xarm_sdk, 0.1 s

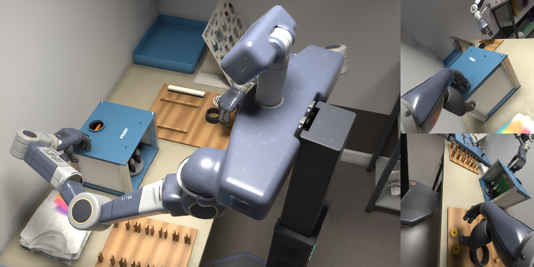R 284 -381 893, 0 0 -100, 32 95 0, 38, tips 15 21 125, 24 73 126, 6 73 125, -10 40 66, -21 39 60. L 600 104 1006, -1 -22 -98, 7 97 -22, 34, tips 15 -22 124, 22 -71 125, 4 -71 125, -12 -72 121, -27 -73 109. Base. Camera -188 720 2055, 34 -61 -72, -87 -48 0
right.set_servo_cartesian([284.2, -380.6, 892.8, 179.8, 0.2, 161.4])
right.set_gripper_position(333)
right.move_thumb(15.2, 20.5, 124.6)
right.move_index(24.1, 73.0, 125.7)
right.move_middle(6.1, 73.3, 125.3)
right.move_ring(-9.6, 40.4, 66.0)
right.move_little(-21.0, 39.3, 59.9)
left.set_servo_cartesian([600.0, 104.2, 1005.9, -167.5, 0.4, 176.0])
left.set_gripper_position(299)
left.move_thumb(14.6, -22.2, 124.3)
left.move_index(21.5, -71.3, 125.3)
left.move_middle(4.2, -70.8, 124.9)
left.move_ring(-12.4, -71.7, 121.4)
left.move_little(-27.3, -73.3, 109.1)
base.move(0.0, 0.0, 0.0)

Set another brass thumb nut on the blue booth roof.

right.set_servo_cartesian([281.5, -382.0, 867.6, 180.0, -0.3, 162.1])
right.set_gripper_position(331)
right.move_thumb(15.4, 20.7, 124.5)
right.move_middle(6.1, 73.7, 126.0)
right.move_ring(-9.7, 40.4, 66.1)
right.move_little(-21.7, 39.2, 59.3)
left.set_servo_cartesian([599.7, 104.1, 1001.2, -168.1, 0.2, 175.9])
left.set_gripper_position(313)
left.move_thumb(14.7, -22.1, 124.3)
left.move_index(21.8, -71.1, 124.9)
left.move_middle(4.0, -73.3, 126.5)
left.move_little(-27.2, -73.5, 109.1)
